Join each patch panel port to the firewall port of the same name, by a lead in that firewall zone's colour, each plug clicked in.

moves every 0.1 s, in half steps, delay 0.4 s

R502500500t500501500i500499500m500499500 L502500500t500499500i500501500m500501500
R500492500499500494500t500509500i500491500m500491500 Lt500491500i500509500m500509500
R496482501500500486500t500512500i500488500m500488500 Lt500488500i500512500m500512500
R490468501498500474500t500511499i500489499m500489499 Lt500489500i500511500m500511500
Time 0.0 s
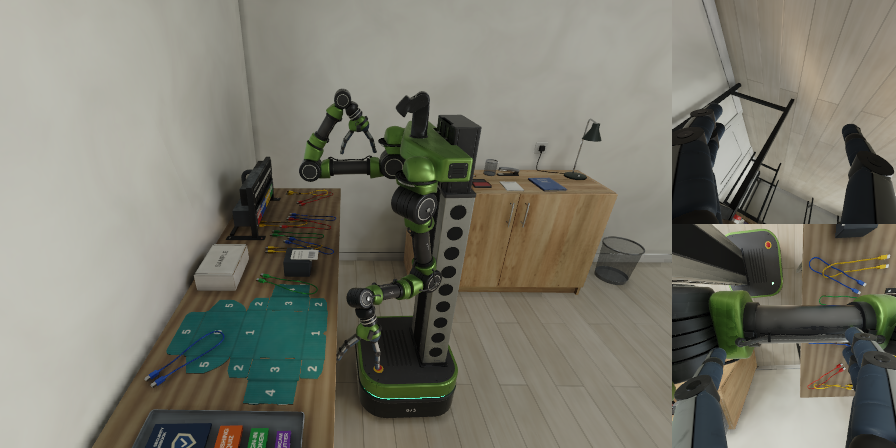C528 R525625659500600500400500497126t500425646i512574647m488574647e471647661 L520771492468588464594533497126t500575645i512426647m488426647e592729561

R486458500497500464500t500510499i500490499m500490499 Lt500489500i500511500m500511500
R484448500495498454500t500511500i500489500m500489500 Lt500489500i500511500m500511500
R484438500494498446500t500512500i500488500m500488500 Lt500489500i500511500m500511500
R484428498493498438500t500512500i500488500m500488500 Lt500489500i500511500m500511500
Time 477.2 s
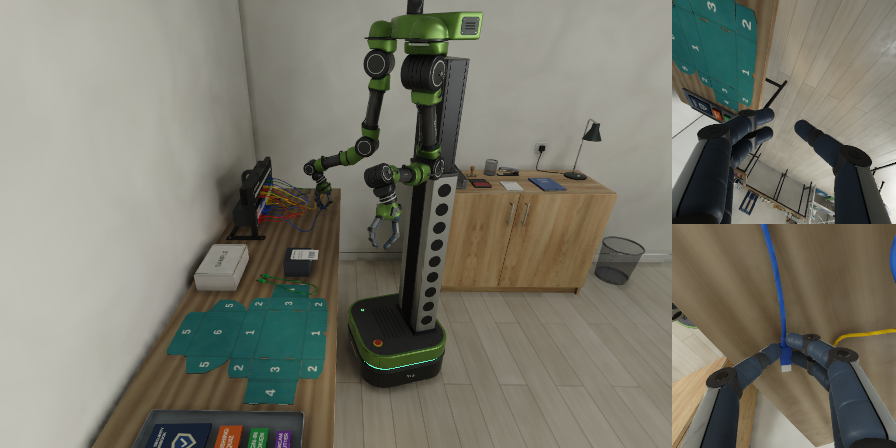C528 R482724726497600508408494538006t500489645i512510647m488514647e539631702 L540670528476588458593533517022t500520646i512481647m488481647e595627611

R479424400502432522500
R471432396503430520500
R465438391503430518500
R461440391503430516500
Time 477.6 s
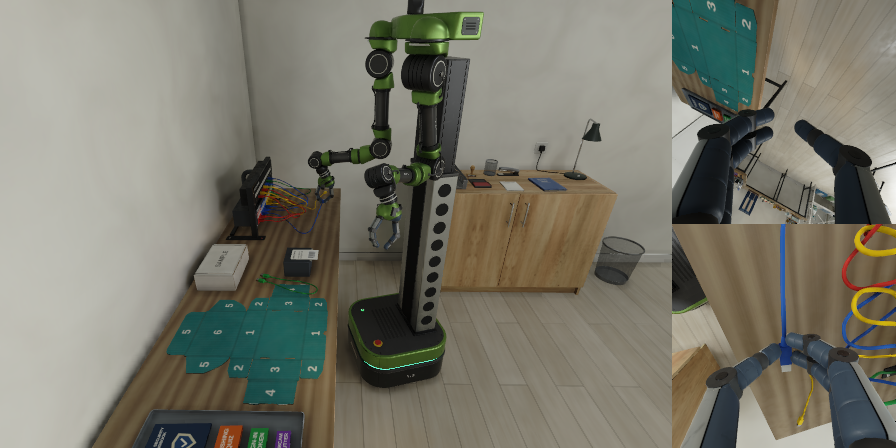C528 R482710714481598507402481506006t500489645i512510647m488514647e555631696 L540670528476588459593533517022t500520646i512481647m488481647e595627611

R459444391503430516500
R453446395505430512500
R447450402507430511500
R432452415512430505500
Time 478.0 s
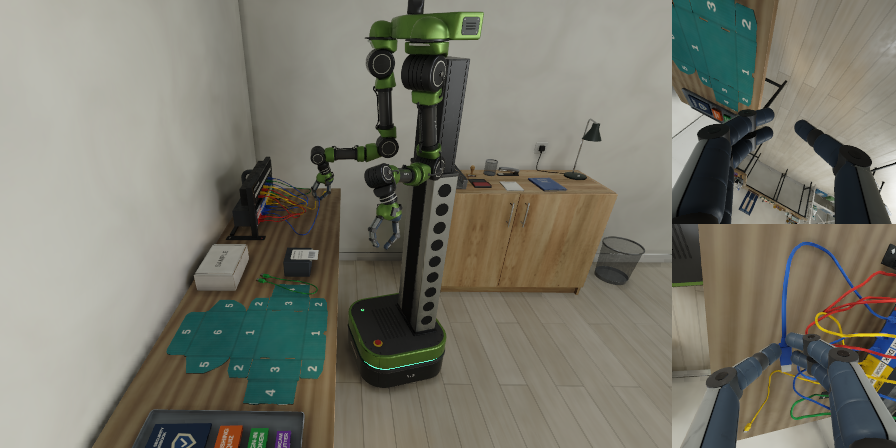C528 R477699697469595500410471469006t500489645i512510647m488514647e563631698 L540670528476588459593533517022t500520646i512481647m488481647e595627611

R419460430514432501500
R399466447519434493500
R384474462521438485500
R374478473524444478500
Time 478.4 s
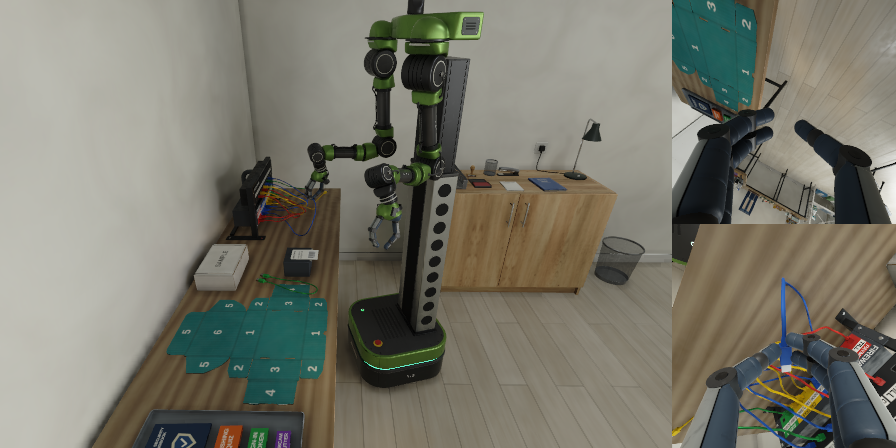C528 R469690681465593490430467436006t500489645i512510647m488514647e559631700 L540670528476588459593533517022t500520646i512481647m488481647e595627611

R369480481524448474500
R371484485522450475500
R377490488519450481500
R390498491517452487500
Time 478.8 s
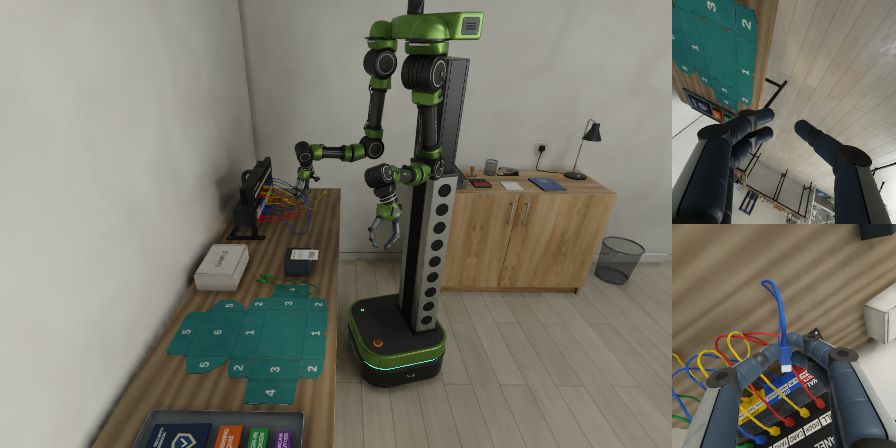C528 R453685672473596488457477413006t500489645i512510647m488514647e543631695 L540670528476588459593533517022t500520646i512481647m488481647e595627611

R404506493515454493500
R424514497512462497500
R442518498508470499500
R466514500506480500500
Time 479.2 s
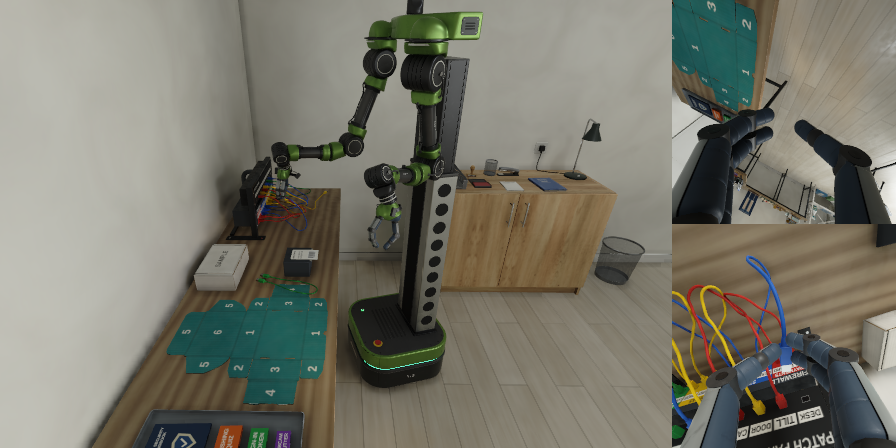C528 R432684670489599494481492402006t500489645i512510647m488514647e518626686 L540670528476588459593533517022t500520646i512481647m488481647e595627611

R484508501
hold
hold
hold
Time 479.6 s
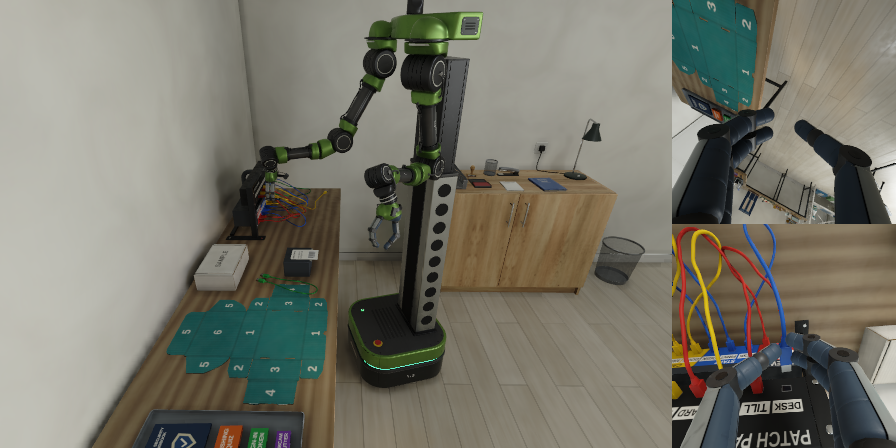C528 R420686669493600499502499400006t500489645i512510647m488514647e505619681 L540670528476588459593533517022t500520646i512481647m488481647e595627611

hold
hold
R492500503494502498500
R482500505488502495500
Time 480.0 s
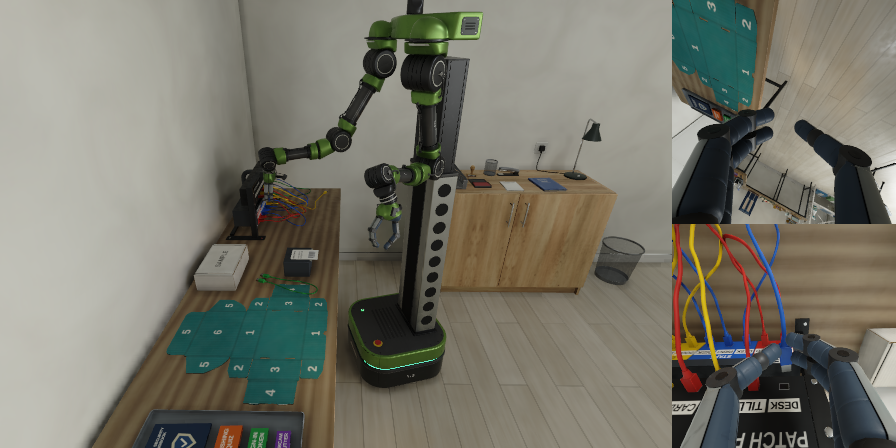C528 R418687669492600500505500400006t500489645i512510647m488514647e504618681 L540670528476588459593533517022t500520646i512481647m488481647e595627611

R471500508482504495500
R469498508480502495500
R473498508
R478496504
R484498503
